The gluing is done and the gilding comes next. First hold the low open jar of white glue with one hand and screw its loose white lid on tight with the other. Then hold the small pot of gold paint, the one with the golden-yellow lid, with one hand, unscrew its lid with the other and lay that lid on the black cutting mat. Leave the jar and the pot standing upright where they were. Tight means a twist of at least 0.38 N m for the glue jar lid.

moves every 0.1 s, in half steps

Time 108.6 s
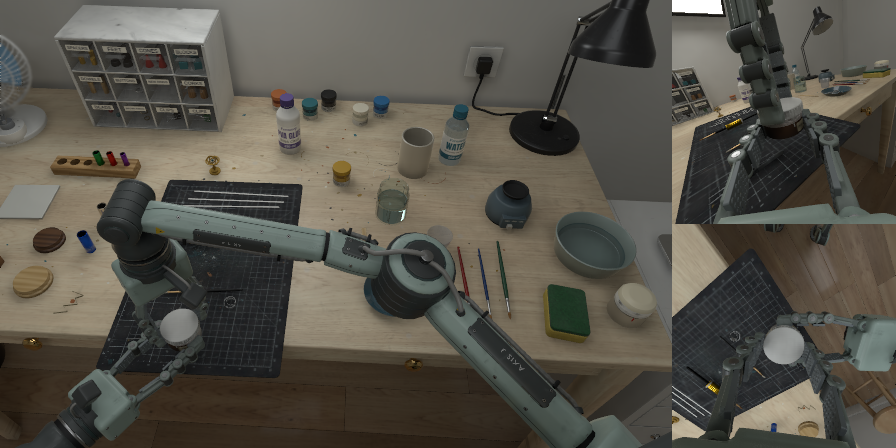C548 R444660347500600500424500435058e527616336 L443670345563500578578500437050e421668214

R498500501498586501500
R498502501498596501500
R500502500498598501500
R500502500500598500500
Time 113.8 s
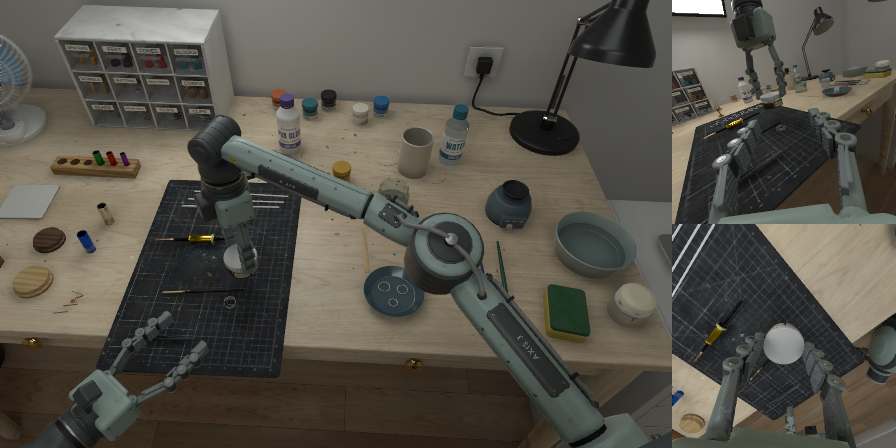C548 R463664383500600500551500414058e537616344 L443670345563500578578500437073e421669214

R502560503
R499540498500500500516
R499520498
hold
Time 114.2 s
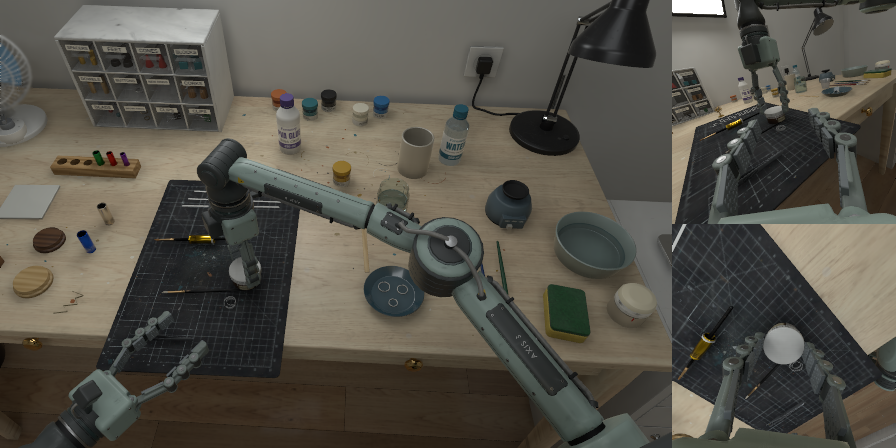C548 R463675385500600500550500414058e539620346 L443670345563500578578500437073e421669214

L500500500
hold
hold
hold
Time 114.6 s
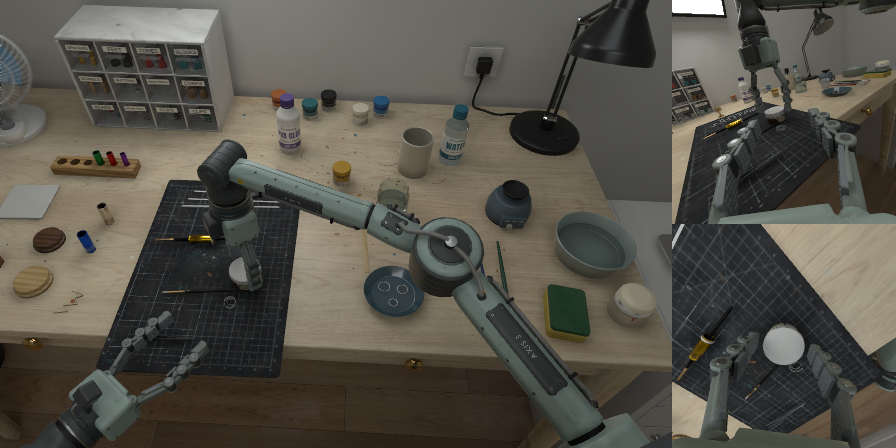C548 R463675385500600500550500414074e539620346 L443670345563500578578500437073e421669214

hold
R500476500
R505454504502498499494
R519446526505482502500
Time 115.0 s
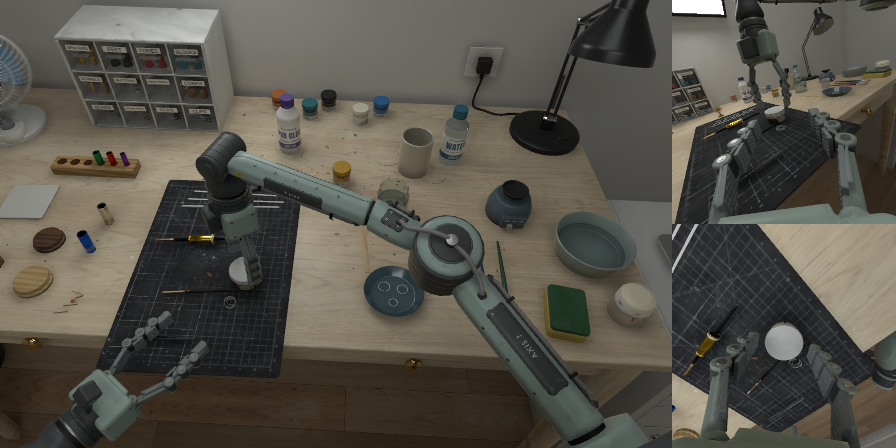C548 R464670385500600500551500414074e539618345 L443670345563500578578500437073e421669214

R538456552512466505500
R554472573516456505500
R561486580520450503500
R563494584521448500500
